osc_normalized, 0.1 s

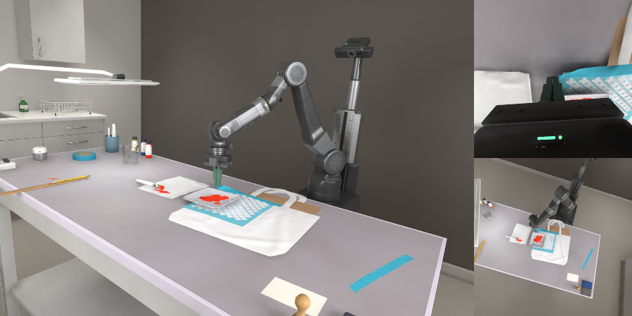R 459 -315 32, 2 7 -100, -15 99 7, 2. Camera 1458 490 450, -79 -57 -23, -59 80 7

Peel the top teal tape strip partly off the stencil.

[0.009, -0.009, -0.008, 0.000, 0.000, 0.000, 1.00]
